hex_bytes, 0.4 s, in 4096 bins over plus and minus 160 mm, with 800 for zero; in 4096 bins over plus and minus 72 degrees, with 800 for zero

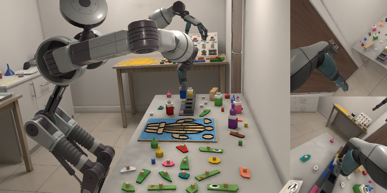R 187 435 1574, 0 100 0, 0 0 100, 16, tips 21 33 153, 23 82 155, 9 56 79. L 339 202 2025, 0 100 0, -88 0 48, 119, tips 22 14 152, 30 -130 154, 6 -130 154. Base. Camera 557, -2 29 96, 100 8 0

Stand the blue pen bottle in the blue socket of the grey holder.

6D16778908097F68BEFEE800800800800800800800800800800800800800800800000800800800800800800800800800800800800
